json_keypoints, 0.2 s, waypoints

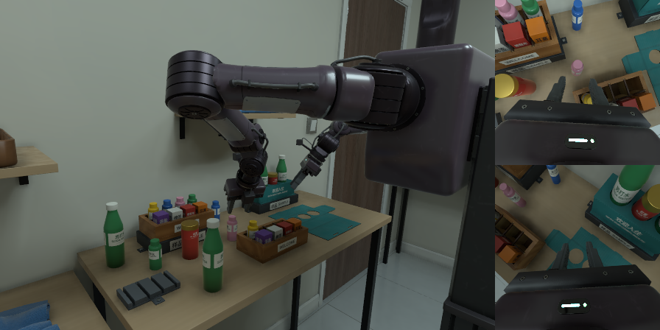R 537 -166 144, 42 39 -82, 68 -73 0, 33. L 499 155 130, 52 -20 -83, -36 -93 0, 46. Base. Camera -181 748 458, 72 -66 -20, -67 -74 3
{"right": {"points": [486.9, -212.7, 242.5, 519.3, -146.3, 144.3, 555.2, -185.1, 144.1]}, "left": {"points": [436.6, 179.3, 229.9, 486.7, 124.3, 130.2, 510.4, 185.8, 129.9]}, "base": [0.0, 0.0, 0.000]}

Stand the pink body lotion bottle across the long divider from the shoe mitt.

{"right": {"points": [486.8, -212.7, 242.5, 519.2, -146.2, 144.4, 555.0, -185.1, 144.1]}, "left": {"points": [447.1, 175.7, 223.3, 497.2, 120.7, 123.6, 520.9, 182.2, 123.3]}, "base": [0.1, 0.1, 0.000]}
